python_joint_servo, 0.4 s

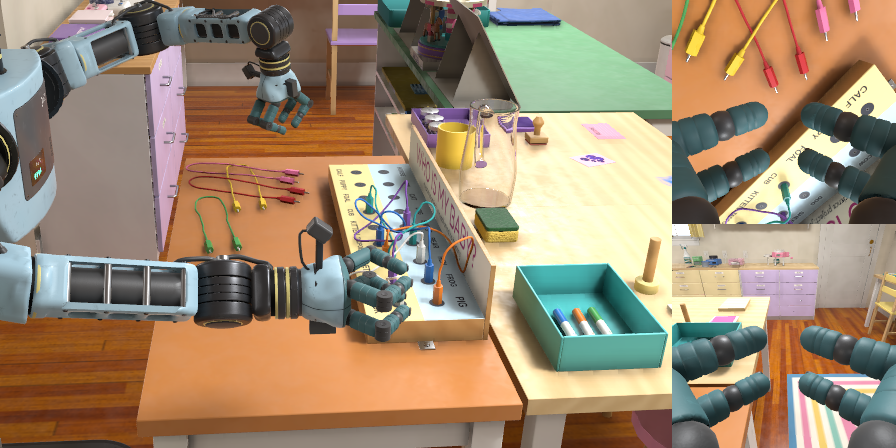R joints 110 84 -123 99 -40 -20 -138, 642 -458 226, 100 0 0, 0 -100 1, 19, tips 19 -18 109, 19 18 109, -19 18 109, -19 -18 109. L joints 106 57 -95 95 88 -97 -100, 518 316 157, 11 15 -98, 73 66 18, 19, tips 19 18 109, 19 -17 109, -19 -18 109, -19 18 109. Torso joints 562. Base. Camera 461 -1283 696, 9 90 -42, 100 -9 2
right.servo_j([1.926, 1.460, -2.146, 1.731, -0.701, -0.347, -2.414])
right.gripper.move(0.019)
right.move_thumb(0.019, -0.018, 0.109)
right.move_index(0.019, 0.018, 0.109)
right.move_middle(-0.019, 0.018, 0.109)
right.move_ring(-0.019, -0.018, 0.109)
left.servo_j([1.841, 0.986, -1.666, 1.659, 1.542, -1.696, -1.751])
left.gripper.move(0.019)
left.move_thumb(0.019, 0.018, 0.109)
left.move_index(0.019, -0.017, 0.109)
left.move_middle(-0.019, -0.018, 0.109)
left.move_ring(-0.019, 0.018, 0.109)
torso.move(0.562)
base.move(0.000, 0.000, 0.000)

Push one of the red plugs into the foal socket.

right.servo_j([1.926, 1.459, -2.147, 1.730, -0.700, -0.348, -2.415])
right.move_thumb(0.019, -0.018, 0.110)
right.move_index(0.019, 0.017, 0.109)
right.move_ring(-0.019, -0.019, 0.109)
left.servo_j([1.763, 1.034, -1.705, 1.578, 1.663, -1.600, -1.528])
left.move_index(0.019, -0.018, 0.109)
